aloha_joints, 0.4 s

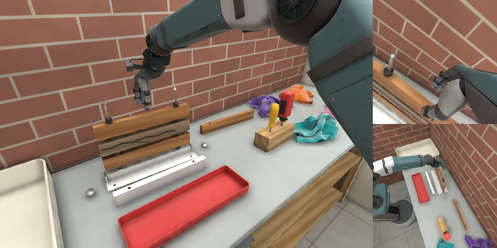R joints -10 35 72 35 10, 738 145 265, 0 11 -99, 100 4 0, 46, tips 15 16 124, 24 78 126, 6 77 126. Torso joints 616. Base. Camera 105 299 527, 79 -39 -48, -46 -89 -3
[-0.181, 0.609, 1.257, 0.619, 0.176, 0.48, 0.015, 0.016, 0.124, 0.024, 0.078, 0.126, 0.006, 0.077, 0.126, 0.616, 0.000, 0.000, 0.000]

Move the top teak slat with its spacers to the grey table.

[-0.182, 0.629, 1.328, 0.535, 0.185, 0.30, 0.016, 0.025, 0.123, 0.023, 0.073, 0.125, 0.006, 0.072, 0.124, 0.616, 0.000, 0.000, 0.000]
